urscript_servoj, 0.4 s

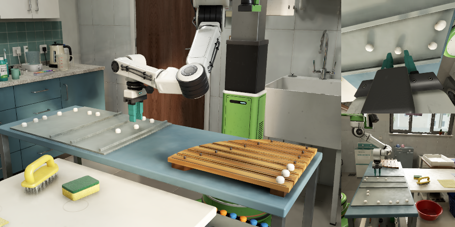R joints -23 59 102 123 -58 -98 -10, 542 -226 55, 0 0 -100, -100 1 0, 33. Torso joints 502. Base. Camera 1677 675 470, -81 -52 -27, -54 84 0
servoj([-0.4096, 1.0290, 1.7750, 2.1413, -1.0081, -1.7040, -0.1741])
rq_move(165)
set_torso([0.502])
set_base([0.000, 0.000, 0.0000])

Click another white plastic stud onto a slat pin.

servoj([-0.4272, 1.0022, 1.8311, 2.0989, -0.9551, -1.6550, -0.1452])
set_base([0.000, 0.000, 0.0001])
